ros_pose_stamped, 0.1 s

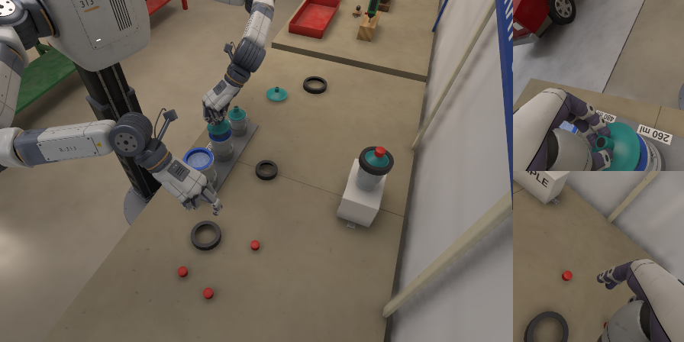R 650 -188 1092, 0 0 -100, 96 29 0, 96, tips 15 -10 124, 24 104 125, 6 105 126, -9 40 66, -21 39 59. L 464 69 1069, 0 0 -100, 38 92 0, 9, tips 15 -35 124, 24 -61 125, 6 -57 125, -10 -43 56, -22 -42 51. Base. Camera 1038 -412 1731, -41 47 -78, 76 65 -1
right_pose: {position: {x: 0.6496, y: -0.1884, z: 1.0923}, orientation: {x: -0.594, y: -0.805, z: 0.001, w: 0.000}}
right_gripper: {position: 0.0960}
right_thumb: {thumb_x: 0.0153, thumb_y: -0.0105, thumb_z: 0.1236}
right_index: {index_x: 0.0236, index_y: 0.1044, index_z: 0.1248}
right_middle: {middle_x: 0.0060, middle_y: 0.1047, middle_z: 0.1257}
right_ring: {ring_x: -0.0095, ring_y: 0.0402, ring_z: 0.0662}
right_little: {little_x: -0.0214, little_y: 0.0393, little_z: 0.0592}
left_pose: {position: {x: 0.4644, y: 0.0688, z: 1.0686}, orientation: {x: 0.194, y: 0.981, z: 0.000, w: 0.000}}
left_gripper: {position: 0.0086}
left_thumb: {thumb_x: 0.0153, thumb_y: -0.0354, thumb_z: 0.1239}
left_index: {index_x: 0.0236, index_y: -0.0608, index_z: 0.1253}
left_middle: {middle_x: 0.0056, middle_y: -0.0572, middle_z: 0.1251}
left_ring: {ring_x: -0.0100, ring_y: -0.0433, ring_z: 0.0555}
left_little: {little_x: -0.0220, little_y: -0.0421, little_z: 0.0506}
base: {forward: 0.0000, left: 0.0000, turn_left: 0.000}

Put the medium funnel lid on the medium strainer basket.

right_pose: {position: {x: 0.6496, y: -0.1887, z: 1.0922}, orientation: {x: -0.594, y: -0.805, z: 0.001, w: 0.000}}
right_thumb: {thumb_x: 0.0153, thumb_y: -0.0109, thumb_z: 0.1238}
right_index: {index_x: 0.0233, index_y: 0.1051, index_z: 0.1248}
right_middle: {middle_x: 0.0060, middle_y: 0.1049, middle_z: 0.1257}
right_ring: {ring_x: -0.0095, ring_y: 0.0401, ring_z: 0.0658}
right_little: {little_x: -0.0212, little_y: 0.0393, little_z: 0.0591}
left_pose: {position: {x: 0.4652, y: 0.0694, z: 1.0677}, orientation: {x: 0.194, y: 0.981, z: -0.004, w: -0.002}}
left_gripper: {position: 0.0000}
left_thumb: {thumb_x: 0.0172, thumb_y: -0.0521, thumb_z: 0.1175}
left_index: {index_x: 0.0220, index_y: -0.0516, index_z: 0.1224}
left_middle: {middle_x: 0.0054, middle_y: -0.0499, middle_z: 0.1219}
left_ring: {ring_x: -0.0101, ring_y: -0.0436, ring_z: 0.0554}
left_little: {little_x: -0.0217, little_y: -0.0421, little_z: 0.0506}
